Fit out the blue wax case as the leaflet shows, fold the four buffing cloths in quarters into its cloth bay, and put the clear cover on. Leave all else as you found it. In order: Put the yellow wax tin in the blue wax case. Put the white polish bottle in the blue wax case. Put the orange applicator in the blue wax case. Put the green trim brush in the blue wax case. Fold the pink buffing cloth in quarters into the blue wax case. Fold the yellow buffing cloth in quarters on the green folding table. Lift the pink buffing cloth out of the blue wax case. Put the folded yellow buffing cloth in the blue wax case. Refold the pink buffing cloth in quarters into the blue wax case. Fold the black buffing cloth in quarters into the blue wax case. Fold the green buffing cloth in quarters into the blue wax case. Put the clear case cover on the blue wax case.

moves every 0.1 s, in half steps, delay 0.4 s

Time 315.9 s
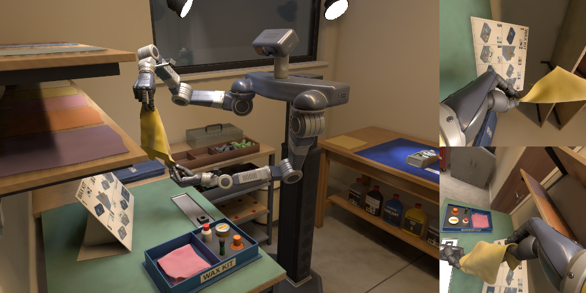C521 R430570546500599490502490401000t514539625i526549625m504550626r490543556l478542551e451573628 L445638556427449545567459562000t514461626i525452625m507449625r491460559l479460553e576651567

hold
Lr500499499l500499499
Lr500499499
hold
Lr500499499
hold
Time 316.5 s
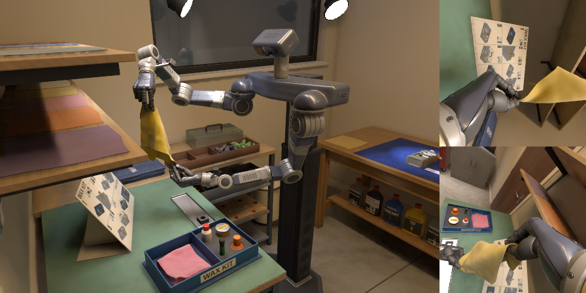C521 R430570546500599490502490401000t514539625i526549625m504550626r490543556l478542551e451573628 L445638556427449545567459562000t514461626i525452625m507449625r490457556l478458551e576651567

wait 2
Le495494513
Le491484527
Le487478534
Le484474538
Le482470539
R502498509 L507496493498500502500e490482520
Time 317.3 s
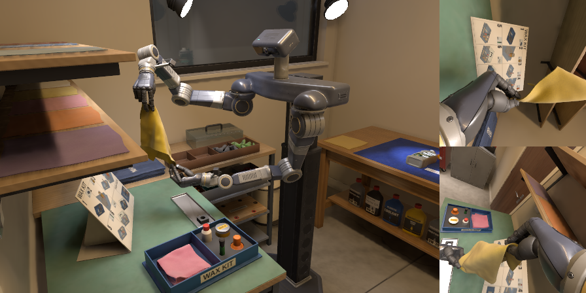C521 R430570546500599490502490401000t514539625i526549625m504550626r490543556l478542551e451573628 L445638556427449545567459562000t514461626i525452625m507449625r490457556l478458551e575649570

R499496524500502500500 L514494482494502499500e506508489
R501496535500506500500 L522490470489506496500e525534456
R507496536500510500500 L530484461483508495500e535550427
R512500531500512500500 L535478456478508496500
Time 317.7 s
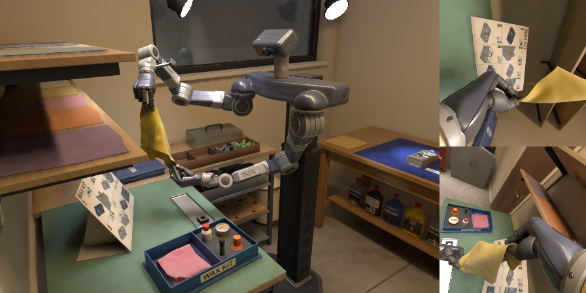C521 R429570548500599490502490401000t514539625i526549625m504550626r490543556l478542551e451573629 L446638555427449546567460562000t514461626i525452625m507449625r490457556l478458551e572644577

R516504523500512500500 L536478454478508496500
R519506516502510500500 L534478454478510496500
R520508512502510500500 L534478454479510494500
R520510510500512500500 L536478454481508494500e515514446
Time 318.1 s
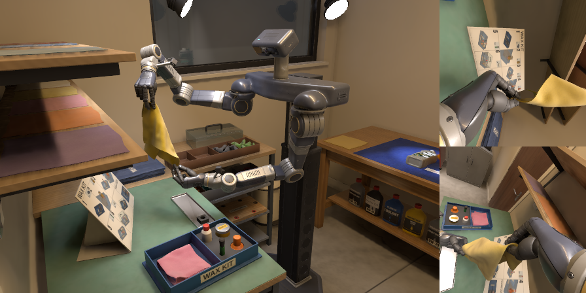C521 R430570555499599490495490401000t514539625i526549625m504550626r490543556l478542551e452574635 L451635548428457555569465563000t514461626i525452625m507449625r490457556l478458551e580653563

R525512507500512500500 L535480456481508494500
R526512503500512500500 L536480454479508494500e510510441
R527512497500510500500 L534478452476510495500
R525514497500510500500 L531478455474510495500e517506391
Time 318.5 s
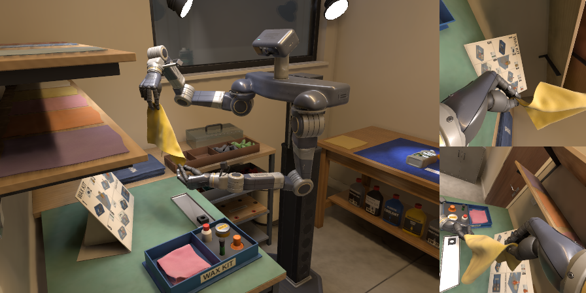C521 R433572558498600490487490401000t514539625i526549625m504550626r490543556l478542551e453577640 L458631539430470565572472564000t514461626i525452625m507450625r490457556l478458551e584658549

R523514498500512500500 L527478458475510493500e514496387
R515514505500512498500 L521474467473512493500
R508514512500512500500 L511474476473512493500
R501514516500512500500 L503476482473510493500
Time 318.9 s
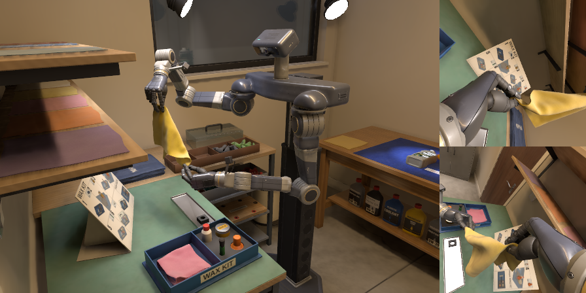C521 R438575558497600490478490403000t514539625i526549625m504550626r490543556l478542551e454579644 L465628529434486574575480563000t514461626i525452625m507450625r490457556l478458551e587660532

R496516522500510500500e509510524 L496478491473510493500
R493518525500510500500e511508527 L493478495473512495500
R493518523500512500500 L491478496473512495500
R494516521500512500500 L491478496473510493500
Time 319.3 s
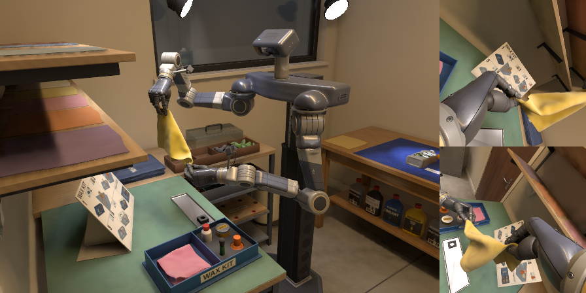C521 R440579560497600491469490406000t514539625i526549625m504550626r490543556l478542551e455581647 L467623523441508580579488560000t513461626i525452625m507450625r490457556l478458551e587656508

R494518521500512500500 L491480496473510493500
R494518521500512500500 L491480496473510493500
R494518519500512500500 L491480496473510493500
R495516517500510500500 L493478496473510493500e464444444
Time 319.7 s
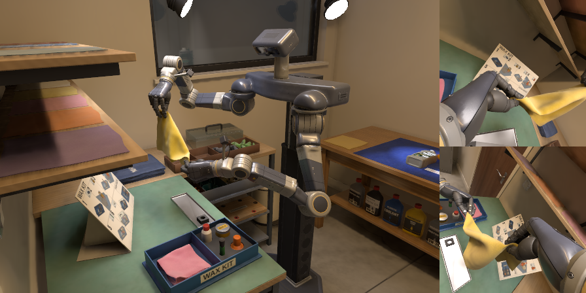C521 R438583565496600491461490409000t514539625i526549625m504550626r490543556l478542551e457583653 L465619522449528581584496554000t513461626i525453625m507450625r490457556l478458551e581647490

R495516517500510500500 L491478496473510493500e465442450
R495518513502512500500 L490480498473510493500e463440458
R495518513502512502500 L490480498473512493500
R495518513500512502500 L491478496473512493500
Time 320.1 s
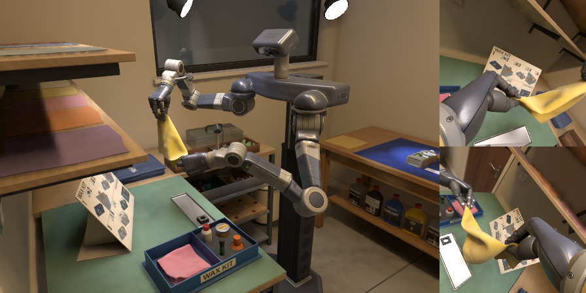C521 R436587569496600491454490412000t514539625i526548625m504550626r490543556l478542551e460586657 L463616521456545578587501549000t513461626i525453625m507450625r490457556l478458551e573636478

R498516512500512500500 L490478498473510493500
R498516512500510500500 L492480500473510493500
R498518512500510500500 L492480498473510495500
R498518510500512500500 L490480498473510495500
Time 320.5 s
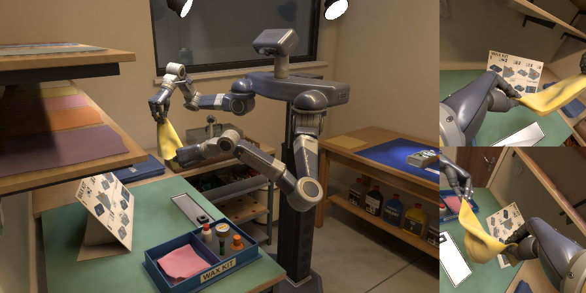C521 R434591572494599492446490416000t514539625i526548625m504550626r490543556l478542551e461589660 L460613520466563570591504540000t513461626i525453625m507450625r490457556l478458551e565623469

R498518508500512500500 L490480500473512493500
R498518508500512500500 L492480498473512493500
R499518506500512500500e506502509 L492480498473510493500
R499516504500512500500 L492480498473510493500e467440500
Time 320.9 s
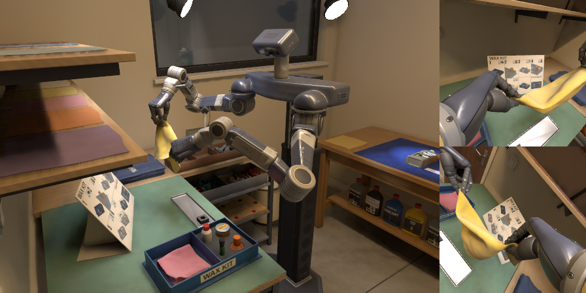C521 R433595574494600492439490421000t514539625i526548625m504550626r490543556l478542551e463591662 L458609519475577558594507532000t513461626i525453625m507450625r490457556l478458551e557611466

R499516506500512502500 L492480500473510493500e469442504
R499518504500510502500 L490480500473510493500e466446509
R499518504500510500500 L490482500471512492500e467446512
R500518502500512500500 L492482500471512492500
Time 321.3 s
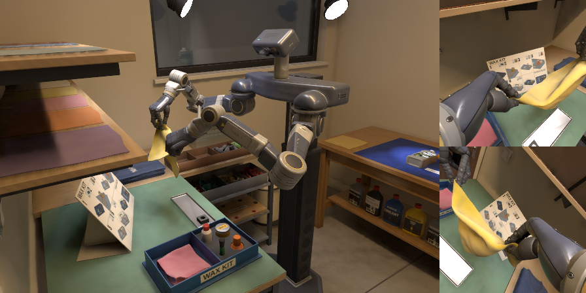C521 R432599576493600493432490427000t514539625i526548625m504550626r490543556l478542551e465592664 L456606519484589542597507522000t513461626i525453625m507450625r490457556l478458551e550598465

R502516500500512500500 L492480500473510493500
R502516500500512500500 L492480498475510493500
R502516498500512500500 L492482498473510495500
R502516498500510500500 L494486499474510495500
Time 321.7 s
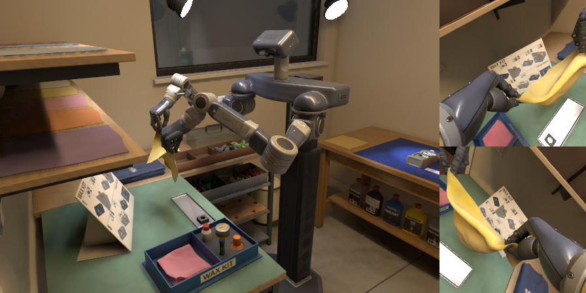C521 R431604576492599493426490434000t514539625i526548625m504551626r490543556l478542551e465594665 L453601518494598521599504512000t513461626i525453625m507450625r490457556l478458551e543586468

R502512498502506500500 L496488499483508495500
R502508498502504500500 L498492500490504498500
hold
L504498499498500500500
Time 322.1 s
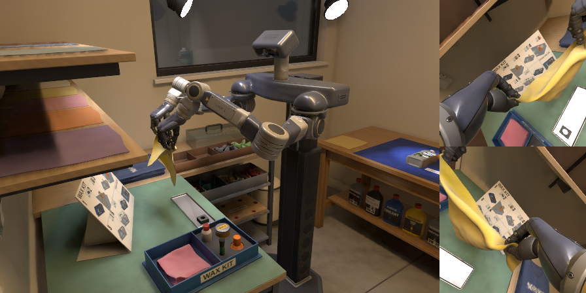C521 R431607576492599494421490440000t514539625i526548625m504551626r490543556l478542551e465596665 L452598517499600504600501504000t513461626i525453625m507450625r490457556l478458551e537578472

hold
hold
hold
hold
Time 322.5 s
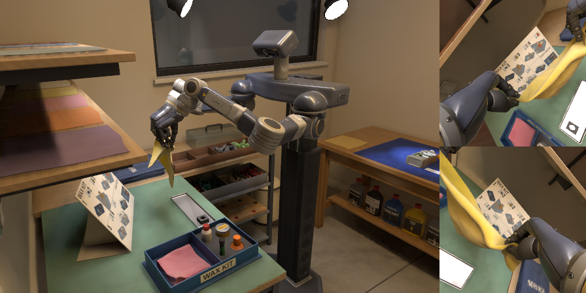C521 R431609576492600495420490441000t514539625i526548625m504551626r490543556l478542551e465596664 L451597517500600500600500503000t513461626i525453625m507450625r490457556l478458551e536576473

hold
hold
hold
hold
hold
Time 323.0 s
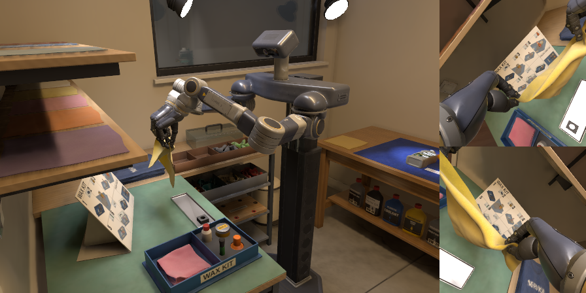C521 R431609576492600495420490441000t514539625i526548625m504551626r490543556l478542551e465596664 L451598517500600500600500503000t513461626i525453625m507450625r490457556l478458551e536576474

R507510497496506499500
R509526496493512496500
R511540496489518496500e513532507
R513548494485522495500e517540505
R515552495485522493500e518548503
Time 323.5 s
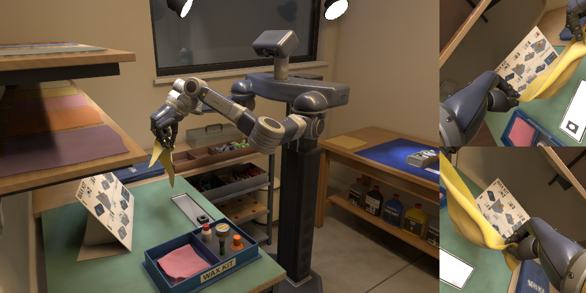C521 R431609576492600494420490441000t514539625i526548625m504551626r490543556l478542551e465597664 L451598517500600500600500503000t513461626i525453625m507450625r490457556l478458551e536576474

R513554494485522493500r500501500e518550500
R514552493485524493500e519550498
R514552491485524495500e520552494 L502498500
R517550487485522495500e519550487
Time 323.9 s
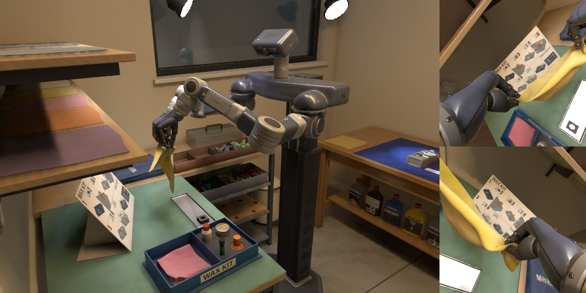C521 R433618575495599486412489454000t514539625i526548625m504551626r490543556l478542551e469605665 L451598517500600500600500503000t513461626i525453625m507450625r490457556l478458551e536576473

R518548483485522493500e517548485
R519546475485522493500e512548478
R522546470487522493500e510548471
R523544468487520495500e510544469
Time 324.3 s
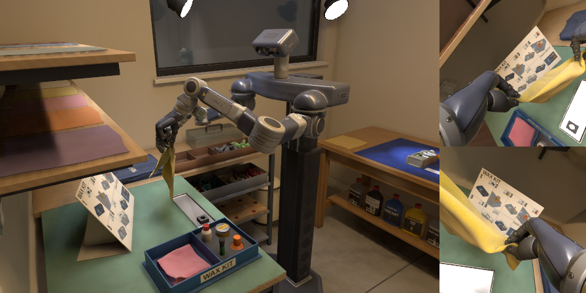C521 R435630573496597475405489472000t514539625i526548625m504551626r490543556l478542551e474616665 L451598517500600500600500503000t513461626i525453625m507450625r490457556l478458551e536576474

R521542467487520495500
R521542467487520493500
R523542466487520493500
R523542466487520495500
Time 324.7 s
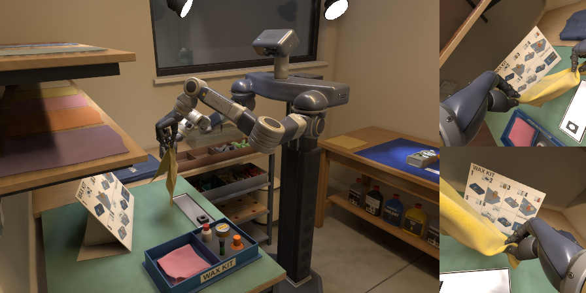C521 R440642566496593464401492491000t514539625i526548625m504551626r490543556l478542551e477627659 L451598517500600500600500503000t513461626i525453625m507450625r490457556l478458551e536576474

R521542467489520496500
R517534475491516496500e515526474
R514522482493510496500
R508510491
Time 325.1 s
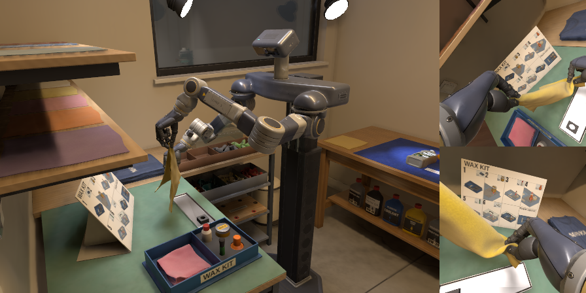C521 R443650559495590456400496504000t514539625i526548625m504551626r490543556l478542551e481637652 L451598517500600500600500503000t513461626i525453625m507450625r490457556l478458551e536576474

R504502499498502500500
hold
hold
hold
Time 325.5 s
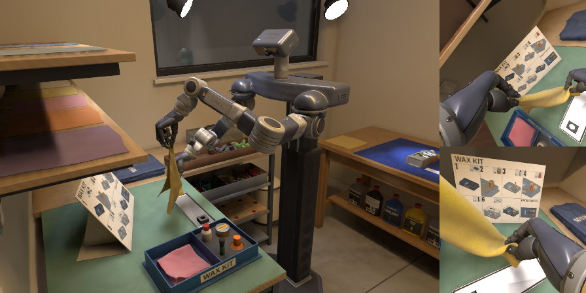C521 R446656554492587451401500515000t514539625i526548625m504551626r490543556l478542551e483641648 L451598517500600500600500503000t513461626i525453625m507450625r490457556l478458551e536576474

Rt503519492i496494497m501492495r500499501l500500501
Rt502501498i499507501m502507499r500500503l501498503
Rt502484500i500523502m502522501r500498508l501498505
Rt502480500i500527500m502519499r500498505l501498507
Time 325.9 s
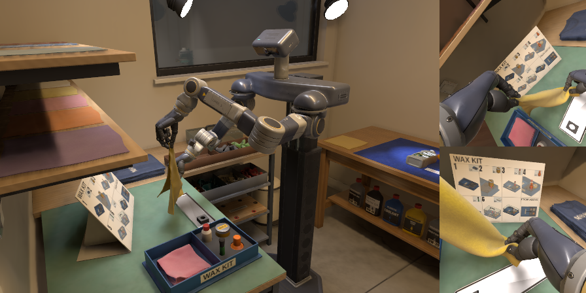C521 R446656554492587451401500515000t514539625i526548625m504551626r490543556l478542551e484641648 L451598517500600500600500503000t513461626i525453625m507450625r490457556l478458551e536576474

Rt501479500i499520497m501520499r500499503
Rt500490500i498514497m500508499r500500502
Rt500497500i499504500r500500502
Ri500501501m500499500r500500502l500500501
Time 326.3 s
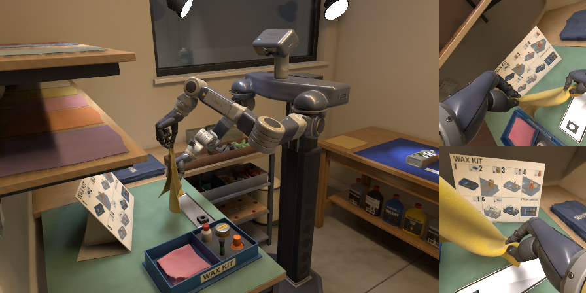C521 R446656554492587451401500515015t515532624i525560628m506564626r490542561l479540555e484641648 L451598517500600500600500503000t513461626i525453625m507450625r490457556l478458551e536576474

Rt500501500
Rr500499501
Rr500499501
hold
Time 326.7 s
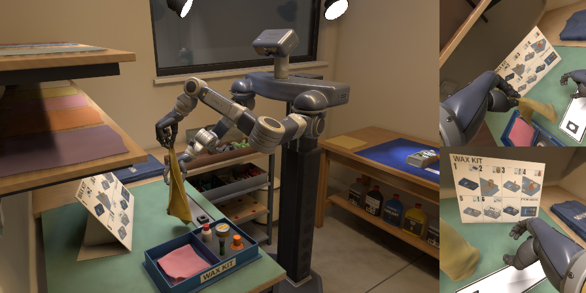C521 R446656554492587451401500515044t515517624i523577625m506576625r490541565l479539559e484641648 L451598517500600500600500503000t513461626i525453625m507450625r490457556l478458551e536576474

hold
R506494509496504501500
R510488520491506502500
R514482531487510504500
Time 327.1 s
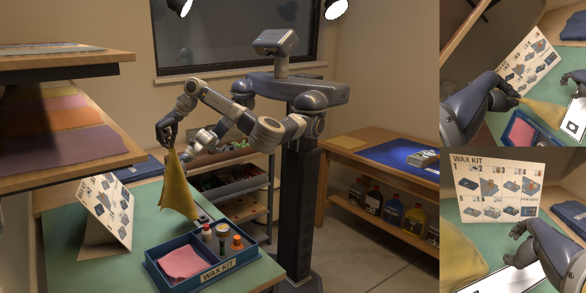C521 R446656554492587451401500515043t515518624i523576625m506575625r490540566l479539560e484641648 L451598517500600500600500503000t513461626i525453625m507450625r490457556l478458551e536575474

R517480538485512505500
R517478540484514507500
R517478538483514505500e543498539
R519478538483512505500
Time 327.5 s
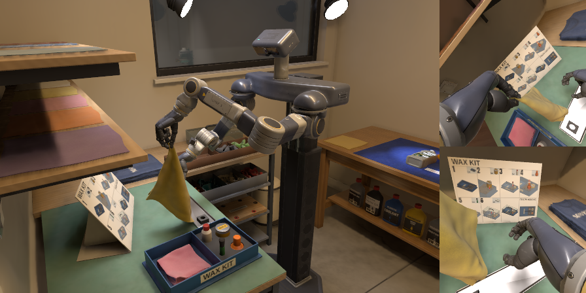C521 R448654557489583446402500520042t515518624i523576625m506575625r490540566l479539560e489643652 L451598517500600500600500503000t513461626i525453625m507450625r490457556l478458551e536576474

R519478540483514505500
R519478540483514505500e533474549
R517480538483512505500e516460554
R514484531487510504500e510462545
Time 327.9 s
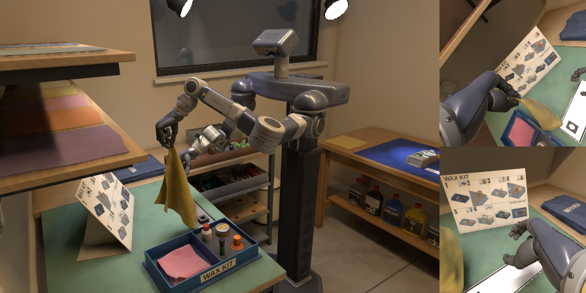C521 R451649566479575437405498530042t515518624i523576625m506575625r490540566l479539560e500642661 L451598517500600500600500503000t513461626i525453625m507450625r490457556l478458551e536576474

R512490521491508502500e505476527
R508494510
R504498503498500502500
hold
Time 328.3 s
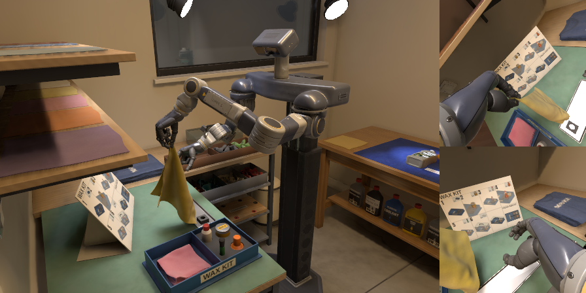C521 R453645573471567431408499538042t515518624i523576625m506575625r490540566l479539560e505636671 L451598517500600500600500503000t513461626i525453625m507450625r490457556l478458551e536576474

R502500500500500500500
hold
hold
hold
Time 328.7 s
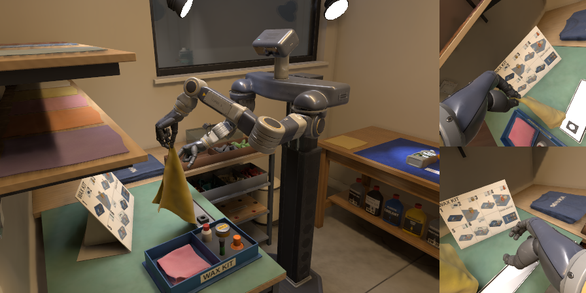C521 R454644575469564430408500540042t515518624i523576625m506575625r490540566l479539560e506633674 L451598517500600500600500503000t513461626i525453625m507450625r490457556l478458551e536576474

hold
hold
hold
hold
